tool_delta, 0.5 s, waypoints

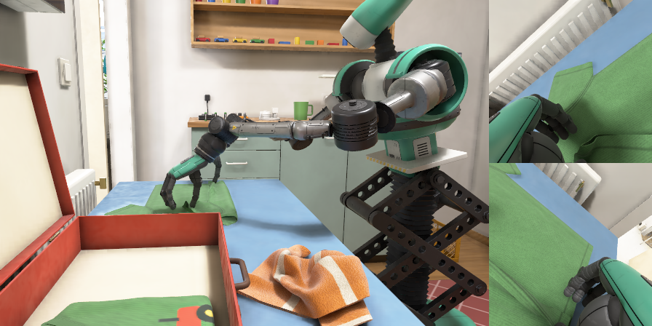R -127 279 1297, 1 100 0, -99 1 -13, 35, tips 15 22 124, 21 71 125, 4 72 125, -12 72 121, -28 74 109. L -161 273 973, 0 100 0, 99 0 13, 35, tips 15 -22 125, 21 -72 125, 4 -72 125, -12 -72 121, -28 -74 109. Base. Camera 304, 0 17 99, 100 -1 0

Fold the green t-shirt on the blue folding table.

R500531495500500500499t500500500i500500500m500500500r500500500l499500500 L500472495t500501500i500500500m500500500r500500500l500500500 B500500500
